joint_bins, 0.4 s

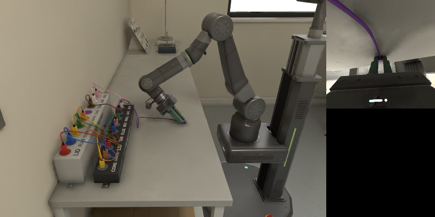R joints -13 36 83 24 101 31, 403 114 16, -67 25 -70, -36 -93 1, 13. Torso joints 253. Base. Camera 494 1053 567, -1 -89 -46, -100 1 0

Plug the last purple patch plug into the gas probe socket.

128 124 126 128 134 131 0 128 128 128 128
